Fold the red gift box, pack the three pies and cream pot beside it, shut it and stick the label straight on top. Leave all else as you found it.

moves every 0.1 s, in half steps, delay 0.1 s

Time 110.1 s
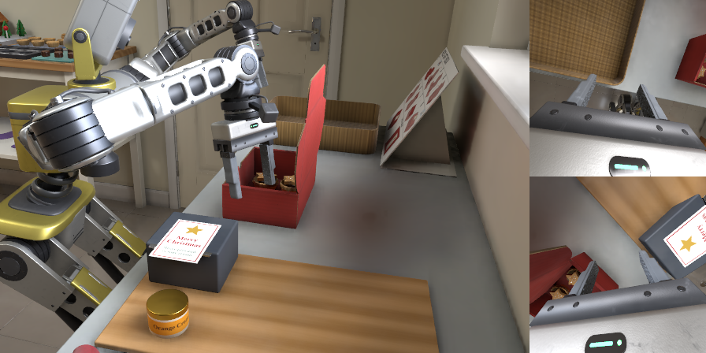C523 R498594437514598485427500432073e436557399 L502582594531593480479486403073e432562644

R499500399500524502500e463514478
R501500397500524500500e466510483
R501504399500524500500
R499508409502522502500
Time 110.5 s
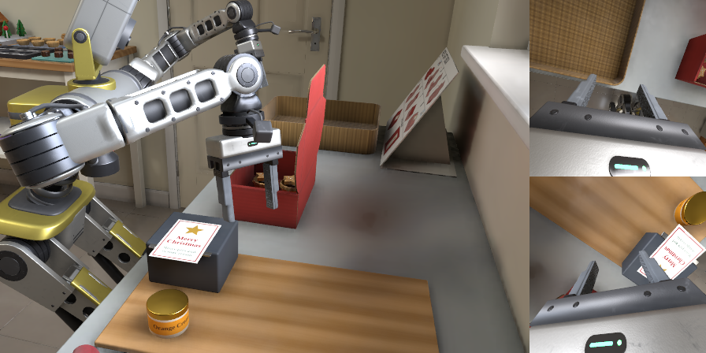C523 R498594415510598483416500446073e429560395 L502583594531593480479486403073e432562643

R500506443500514502500
R501502480
hold
hold
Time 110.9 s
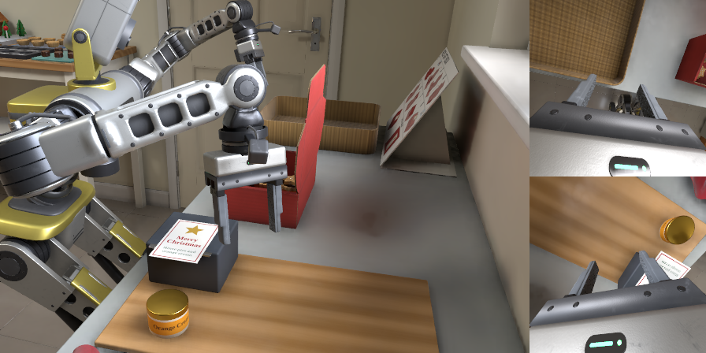C523 R498595405508598483412499453073e428561394 L502582594531593480479486403073e432562643

B500500499
B500500489
B500500472
R498500498 L502500498 B500500455
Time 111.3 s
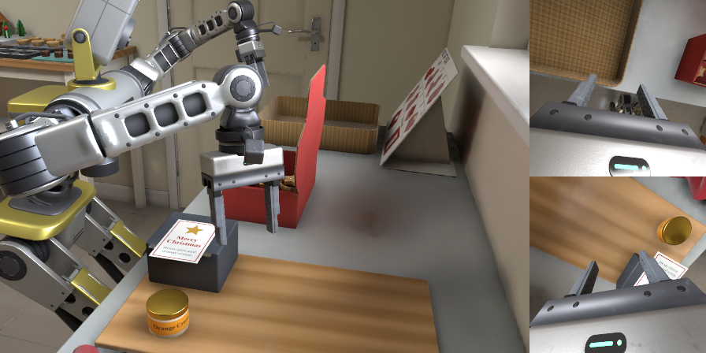C523 R494595402507598482410499456073e423561393 L504583590530593479475486404073e436562642

B500500445
R498500498 L500500498500502500500 B500500443
B500500449
L500500500500500500500 B500500463
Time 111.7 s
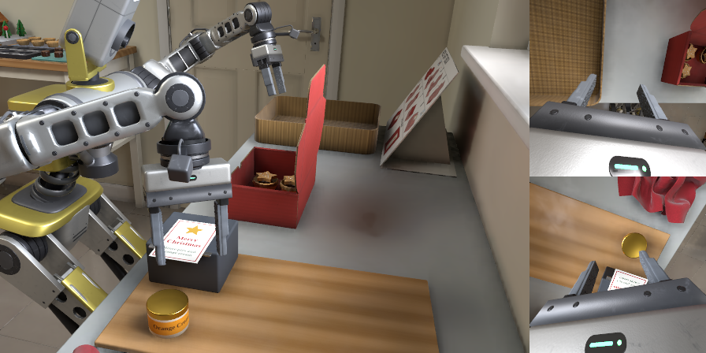C523 R473595387505598482404499471073e402561390 L515583571526593474459486410073e456562634

R502500502 B500500481
L500500502
R502500502 L499500504
hold
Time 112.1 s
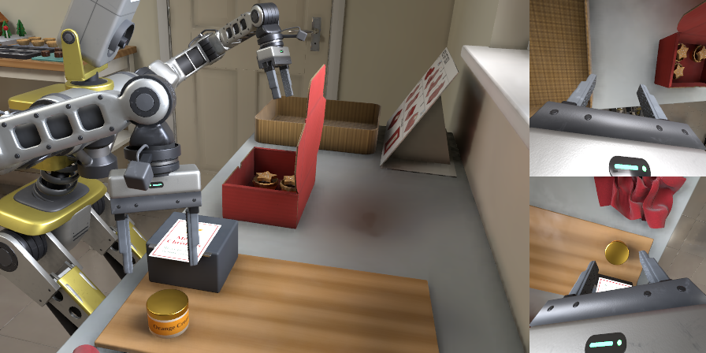C523 R469595385504598481403499474073e398561390 L516583568525593473457486411073e459562632

hold
R500500500
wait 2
R502530500500500500495
R502558498
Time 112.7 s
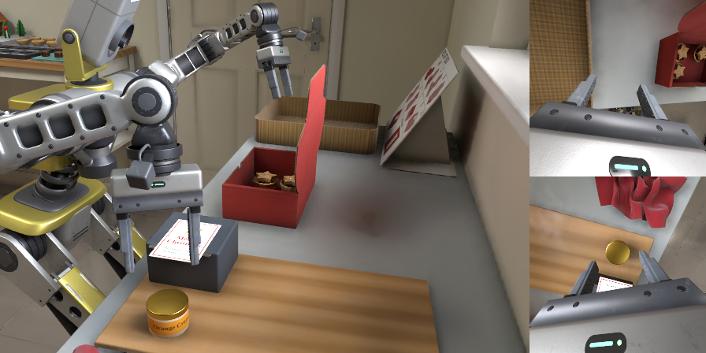C523 R470597385504598481403499474071e398562390 L516583568526593473457486411073e459562632

R502572498500500498500
R504568501
R502560500
R500552500
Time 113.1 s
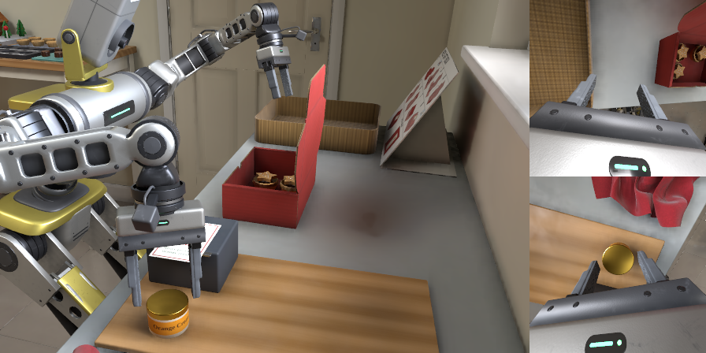C523 R470611385505598481403500474068e396567389 L516583568526593473457486411073e459562632

R500536500
R500522500
R500510500
hold
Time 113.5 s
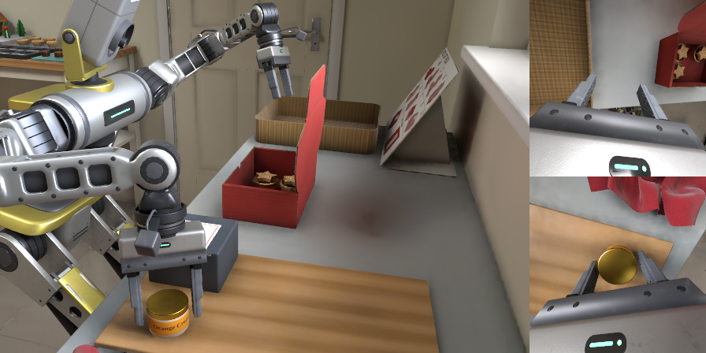C523 R470617385505598481403500474068e396568389 L516583568526593473457486411073e459562632

hold
hold
R500500500500500500497
hold
R500500500500500500497
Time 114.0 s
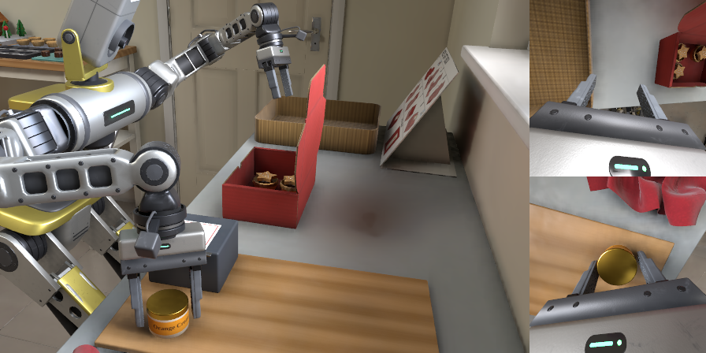C523 R470617385505598481403500474065e396568389 L516583568526593473457486411073e459562632

hold
R500500500500500500497
hold
R500500500500500500497
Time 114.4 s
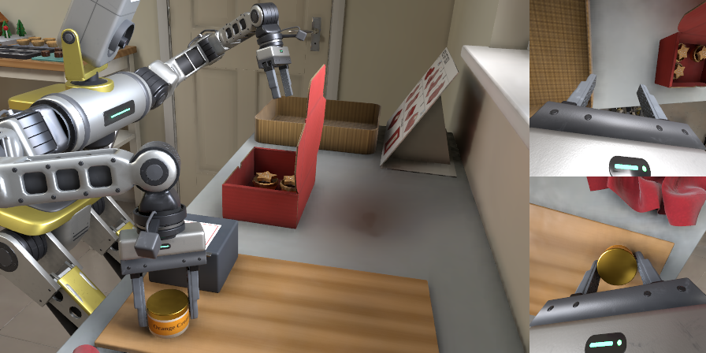C523 R470617385505598481403500474057e396569389 L516583568526593473457486411073e459562632

hold
R500500500500500500497
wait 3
R500492500
R500480500
R502444500
R500412500e509472505
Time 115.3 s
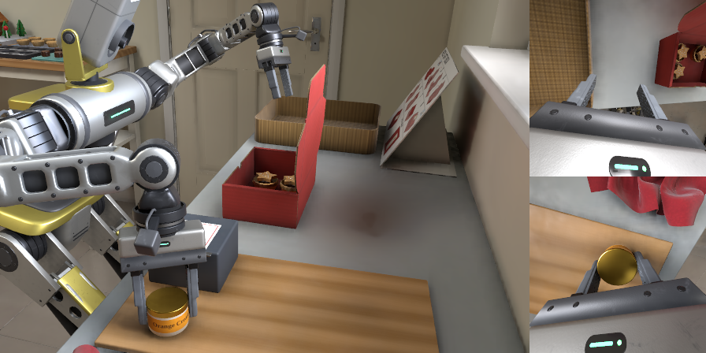C523 R470614385505598481403500474058e396567389 L516583568526593473457486411073e459562632

R501394506500498500500e513462508
R504400515500494500500e519460511
R514422542500486500500
R524450572500478500500
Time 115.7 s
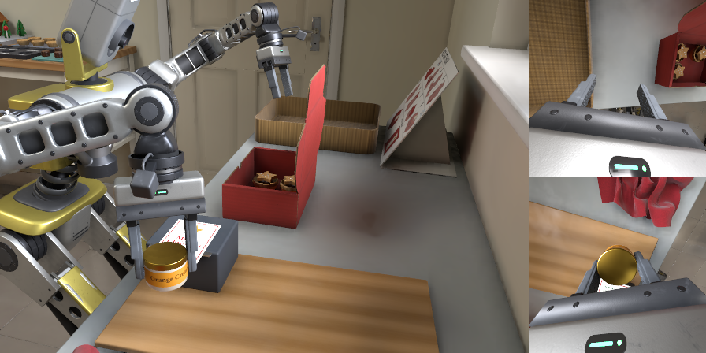C523 R471593387506598482404500471058e400559391 L516583568526593473457486411073e459562632

R529476593500472500500
R530494599500470500500
R530500601500470500500
R532500602500468500500e544478519
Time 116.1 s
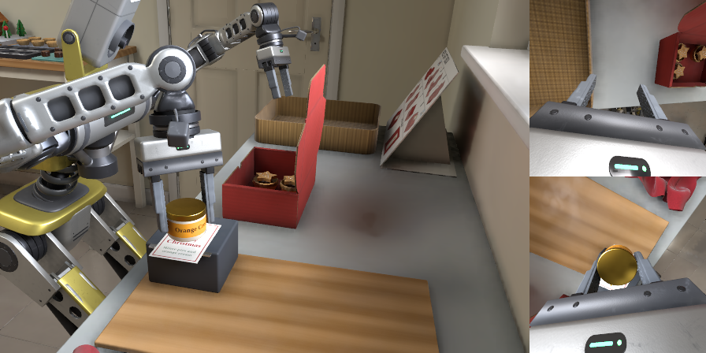C523 R477589407509598483412500452058e408555394 L516583568526593473457486411073e459562632

R532500602500468500500e547474523
R532500602502468500500e551476528
R530500601502470500500
R530498601500470500500
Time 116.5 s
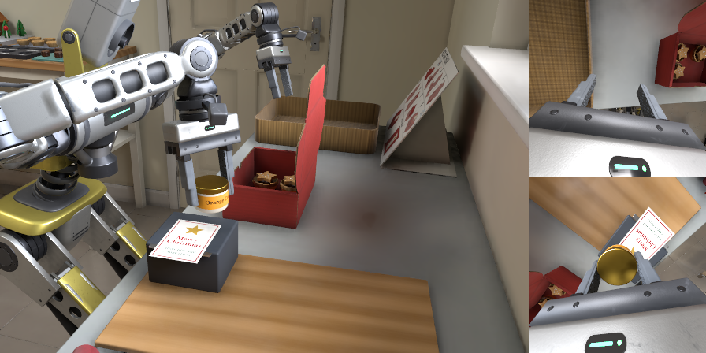C523 R483589429513598486426500433058e419550400 L516583568526593473457486411073e459562632

R532498602500468500500
R532500602502468500500
R530500601502468500500e556482549
R530498601500470498500
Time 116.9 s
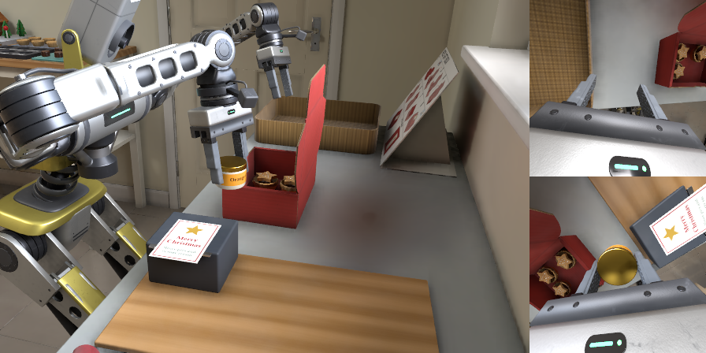C523 R490589451515598489443500418058e432547409 L516583568526593473457486411073e459562632

R530498601500470498500
R532502602500468500500
R529516595500470500500
R526536585500474498500
